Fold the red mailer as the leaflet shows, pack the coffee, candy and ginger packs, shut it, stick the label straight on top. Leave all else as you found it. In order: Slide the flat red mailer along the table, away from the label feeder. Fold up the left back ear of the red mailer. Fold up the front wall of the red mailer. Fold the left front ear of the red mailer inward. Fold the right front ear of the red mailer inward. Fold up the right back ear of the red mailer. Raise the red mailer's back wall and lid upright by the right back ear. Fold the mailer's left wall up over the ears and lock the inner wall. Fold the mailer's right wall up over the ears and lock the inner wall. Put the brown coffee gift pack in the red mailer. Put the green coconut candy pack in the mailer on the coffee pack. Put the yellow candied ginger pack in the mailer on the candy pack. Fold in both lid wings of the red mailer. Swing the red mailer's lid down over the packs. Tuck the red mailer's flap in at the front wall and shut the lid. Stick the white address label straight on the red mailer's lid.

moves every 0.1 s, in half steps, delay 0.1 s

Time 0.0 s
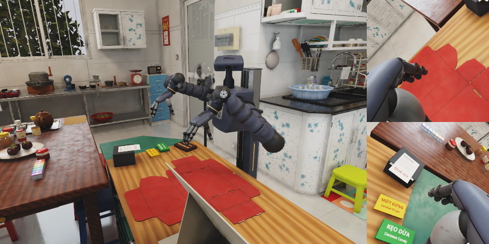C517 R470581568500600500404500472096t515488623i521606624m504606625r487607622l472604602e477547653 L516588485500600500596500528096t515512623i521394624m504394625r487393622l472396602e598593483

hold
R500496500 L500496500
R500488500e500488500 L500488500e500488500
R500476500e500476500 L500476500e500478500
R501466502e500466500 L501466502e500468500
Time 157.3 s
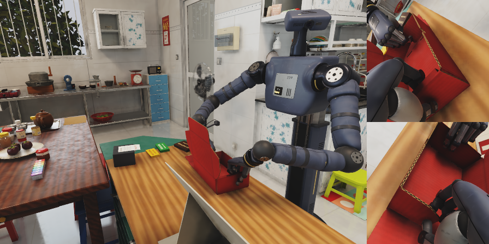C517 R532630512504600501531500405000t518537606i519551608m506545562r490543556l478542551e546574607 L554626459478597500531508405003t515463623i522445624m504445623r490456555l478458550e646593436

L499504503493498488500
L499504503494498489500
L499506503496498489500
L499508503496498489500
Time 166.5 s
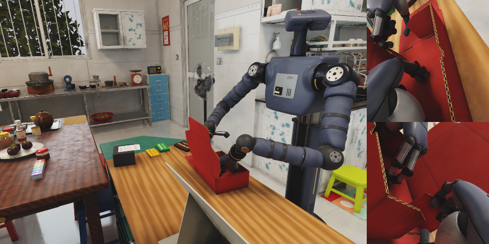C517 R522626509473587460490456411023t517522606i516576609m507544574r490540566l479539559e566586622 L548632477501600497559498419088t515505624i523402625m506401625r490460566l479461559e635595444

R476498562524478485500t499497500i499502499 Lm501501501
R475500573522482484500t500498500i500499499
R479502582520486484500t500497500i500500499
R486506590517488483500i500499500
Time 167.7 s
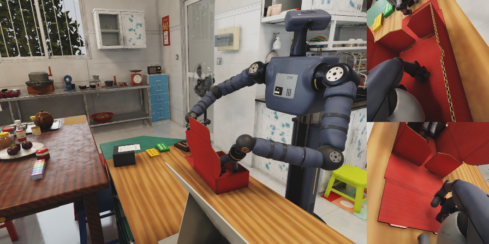C517 R516634545501598482504482402030t516516607i516578608m507544574r490540566l479539559e556562635 L548632477501600497559498419089t515505624i523402625m506401625r490460566l479461559e635595444

R493524494502498499500
R497522491
R500510487500500500500
R506508481
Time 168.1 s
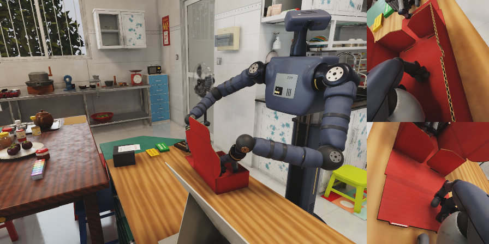C517 R515636544501599483505483402030t516516607i516578608m507544574r490540566l479539559e555564633 L548632477501600497559498419088t515505624i523402625m506401625r490460566l479461559e635595444

R508508476
R506508483 Lm501502501
R505508490
Rt501501500
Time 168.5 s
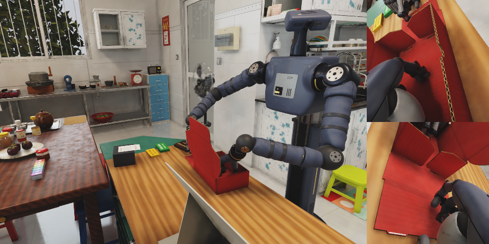C517 R516636541500599484504484401031t515515607i516578608m507544574r490540566l479539559e555565632 L548632477501600497559498419088t515505624i523402625m506401625r490460566l479461559e635595444

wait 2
R505508490
Rt502502499
R505500490
R505490490t502503499
R504476488
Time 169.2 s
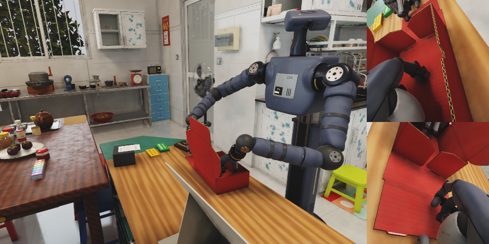C517 R516636540501599484505484401031t516515607i516578608m507544574r490540566l479539559e555565632 L548632477501600497559497419087t515505624i523402625m506404625r490460566l479461559e635595444

R503466486t501503499 Lm501499501
R506462483 Lm501498501
R507464478t501504498 Lm501496501
R506468476
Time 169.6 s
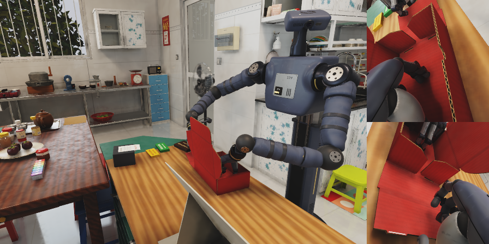C517 R517629539501599483505483402031t516515608i516578608m507544574r490540566l479539559e554563633 L548632477501600497559497419086t515505624i523402625m506405625r490460566l479461559e635595444

R506476481 Lm501495501
R497494503 Lm501494501
R489512528 Lm501493502
R485540535t499500500
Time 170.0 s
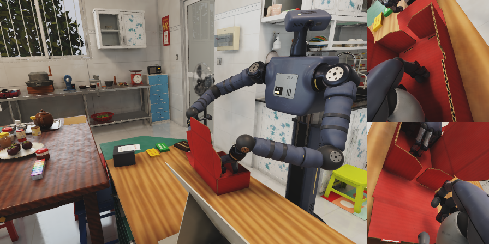C517 R517626538501599483505483402027t517519606i516578608m507544574r490540566l479539559e553561633 L548632477501600497559497419087t515505624i523402625m506404625r490460566l479461559e635595444

R488560530t499498501 Lm501493502
R495556510t499497501
R500536494 Lm501492501
R504518482 Lm501491500
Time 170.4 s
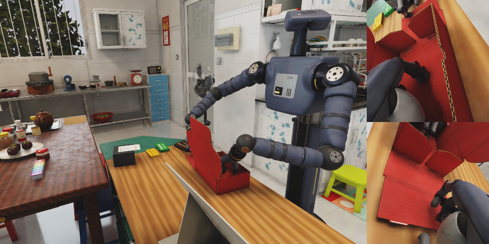C517 R516636543501598483505483402029t516517607i516578608m507544574r490540566l479539559e556565633 L548632477501600497559497419087t515505624i523402625m507404626r490460566l479461559e636595444

R507506478497500499500
R506502483485500493500 Lm501491500
R502494493472500489500e516518503 Lm501491500
R501486497465500487500 Lm501490500
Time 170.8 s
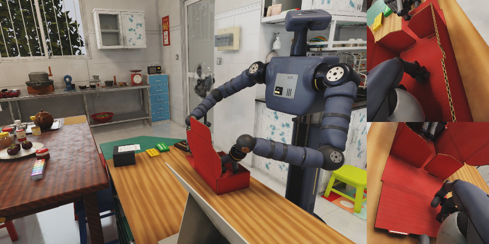C517 R517636540504597476504476403030t515515607i516578608m507544574r490540566l479539559e556567632 L548632477501600497559497419087t515505624i523402625m507404625r490460566l479461559e636595444

R501478496463500486500t502501500 Lm501489500
R500470494465500487500
R501464491471502489500 Lm501488500
R503456484481512490500
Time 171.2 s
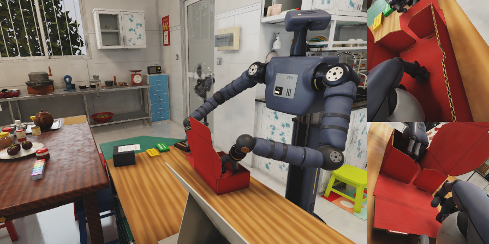C517 R517630539512588454501453412031t516515607i516578608m507544574r490540566l479539559e561572633 L548632477501600497559497419087t515505624i523402625m507404625r490460566l479461559e636595444

R504450477490522489500 Lm500487500
R504454477492530490500e511476530
R506466481495534491500 Lm500487500
R504472488497534492500 Lm500487500
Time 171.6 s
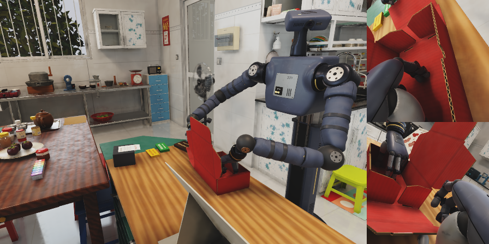C517 R518620535508583445482447417030t516516607i516578608m507544574r490540566l479539559e563570637 L548632477501600497559497419088t515505624i523402625m506403625r490460566l479461559e636595444

R503474490498534494500t500498502i499503503
R504476492498534494500t499497503 Lm501487500
R504476492498532494500t499497503i499503503
R504476492499530496500t500495506i500503505 Lm501494500
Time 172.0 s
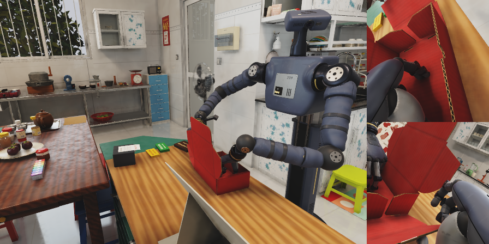C517 R518615533498582443460447425034t515514609i515581610m507544574r490540566l479539559e565564643 L548632477501600497559497419091t515505624i523402625m506395625r490460566l479461559e636595444

R504474492497530499500t500495506i500504506 Lm500497501
R504472492496524499500t499494507i500503506 Lm500500501
R503472490496514499500 Lm500502501
R502484493498506501500t500499503 Lm500504501
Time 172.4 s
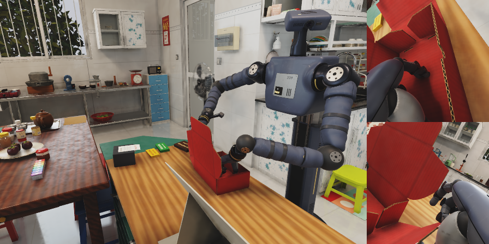C517 R519609531488581442446446436043t513507617i515585617m507544574r490540566l479539559e562555645 L548632477501600497559498419092t515505624i523402625m507393625r490460566l479461559e636595444

Rt501501501i500500501 Lm500505502
Rt502503500 Lm500506502
Lm500507502
R497500499499498498500t503503499 Lm500508502
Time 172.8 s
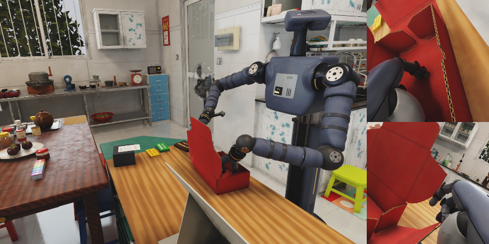C517 R519607531487581442445446437043t513507618i515585618m507544574r490540566l479539559e561553645 L548632477501600498559498419091t515505624i523402626m506395625r490460566l479461559e635595444

R500496494499492496500 Lm500509502
R502494489496484495500t502502499 Lm500511502
R503492486496482495500t502501499 Lm500512502
R506492487499482496500t501499501i500501502 Lm501512502
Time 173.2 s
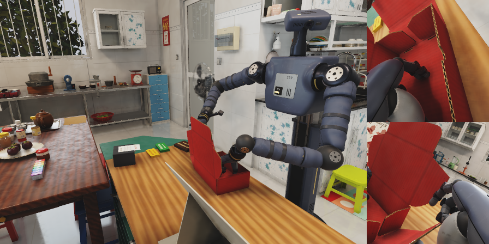C517 R520606529494580440449446433041t515509617i515585618m507544574r490540566l479539559e561555645 L548632478501600498559498419091t515505624i523402626m506396625r490460566l479461559e635595444

R508484482501492508500 Lm501513502
R508478476505504519500i500501501 Lm501514501
R483476464502510516500 Lm500515501
R456478454496508506500
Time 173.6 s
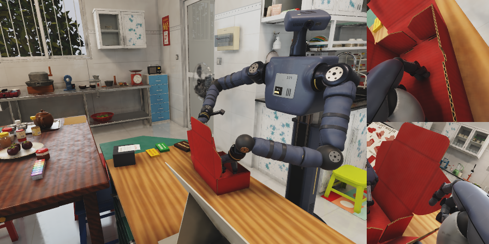C517 R521602525489580441455443431043t515507619i515586620m507544574r490540566l479539559e558552643 L547632478501600498559498419089t515505624i523402626m506399625r490460566l479461559e635595444

R462484454489510500500t501502500 Lm500512501
R481484460485514499500
R503488463483520500500t501503500e503544480 Lm500511502
R517490464483526500500 Lm500510502
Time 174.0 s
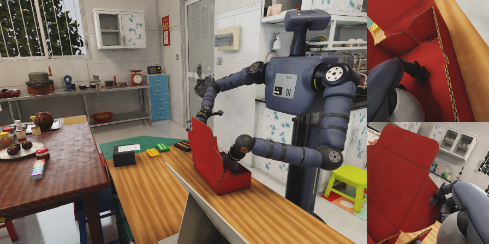C517 R514598516483574435450437441042t516508619i515587620m507544574r490540566l479539559e553555636 L547632478501600498559498419088t515505624i523402626m506402625r490460566l479461559e635595444

R529496462495528493500
R538504458508524486500
R545512465517520481500t500499499 Lm500508502
R545516471519514482500e459486453
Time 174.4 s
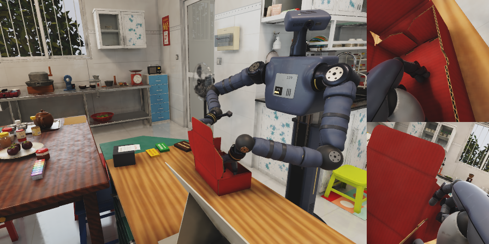C517 R521598508476575438436440452040t515510619i515587620m507544574r490540566l479539559e550560630 L547632478501600498559498419087t515505624i523402626m506403625r490460566l479461559e635595444

R536514476516502486500t500498500e444444450
R517514488514494491500e437406455
R507514495512494493500e441392449 Lm500508501
R509516495512492493500e449390436 Lm500507501
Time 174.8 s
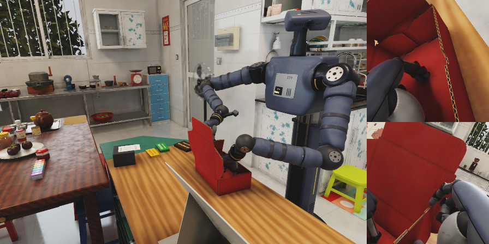C517 R528601505482583448430452447042t515509618i515587620m507544574r490540566l479539559e539550620 L548632478501600498559498419088t515505624i523402625m506403626r490460566l479461559e635595444

R506516498512492493500e457382422 Le498504507
R506522500518490491500e464362396
R506532504522488490500e479378390 Lm500506501
R503532503519490493500i500494501e492428426
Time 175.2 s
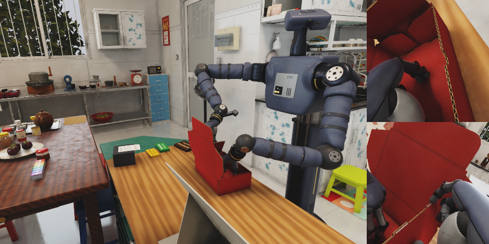C517 R530604505490589455433460438044t514509618i515592620m507544574r490540566l479539559e530524603 L548632478501600497559498419088t515505624i523402626m506402625r490460566l479461559e635595445

Ri500492501e498476467
Ri500492501 Lm500506502
R500502500501500497500t500499501
hold
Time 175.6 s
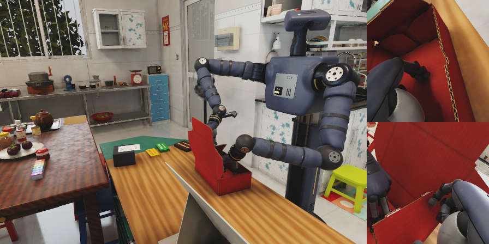C517 R530607506493591460434466433041t515508618i515585621m507544574r490540566l479539559e529515593 L548632478501600498559498419088t515505624i523402625m506403625r490460566l479461559e635596445

Rt500499501i500499500
Lm500505501
Ri500500499 Lm500505501
R500504500501490504500
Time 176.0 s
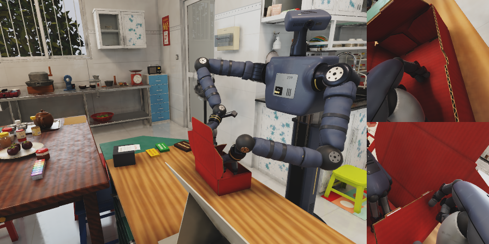C517 R530607506494592460433467433042t515507619i515584621m507544574r490540566l479539559e529515593 L548632478501600498559498419088t515505624i523402625m506402625r490460566l479461559e635596445

R504508501503478508500i501501500e501510521 Lm500504501
R507510502502470510500i501501500e502520535
R507510502502468512500i501501500e504528545
R506512504502466512500e506534547
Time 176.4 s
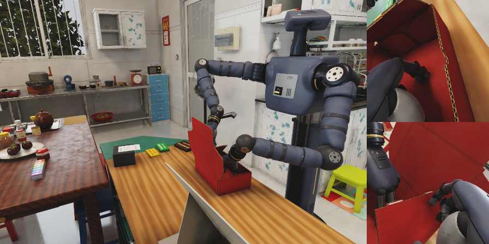C517 R532609506495592460447464423043t515507619i515586620m507544574r490540566l479539559e529517597 L548632478501600498559498419088t515505624i523402626m506402625r490460566l479461559e635596445

R503514503500466511500i500501500e508540546 Lm500504502
R500518500501472502500e507538538 L506506498
R499526496503480490500 L508492499
R495532493505486479500 L510488492m501504501
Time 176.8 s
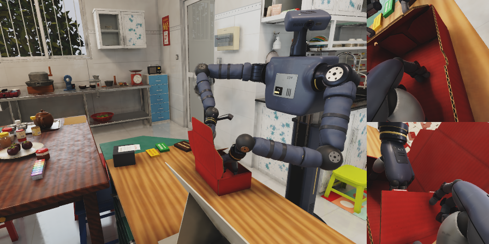C517 R532612507499592461467462413044t515507620i515588620m507544574r490540566l479539559e531524606 L548632478502600497559497419088t515505624i523402626m506403626r490460566l479461559e635596445

R495538491507492472500i501498501 L509490478m501500500
R497536492513500472500 L506500481m500497499
R500530494523506477500 L500512494m500496499
R501522496527510482500i500497500 L500518500
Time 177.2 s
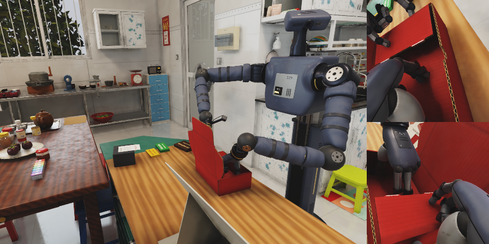C517 R533619505518593468465476410044t515507620i516588620m507544574r490540566l479539559e531531606 L550631475503600496559495419087t515505624i523402626m507404626r490460566l479461559e636595443

R499520496527514482500 L502518495
R496516501522518484500i499498500 L506518493m499497500
R493508505514522486500i499498500
R494508507509518488500e501484478
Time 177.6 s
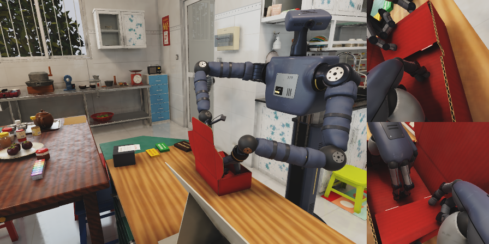C517 R533622505527594481453496412044t514507620i516587620m507544574r490540566l479539560e528520590 L550632474501600497559496419089t515505624i523402625m506401624r490460566l479461559e637595444

Re500502494
hold
R496512506501504497500t503501500i498499500r501500500
Rt503501499 Lm500501502
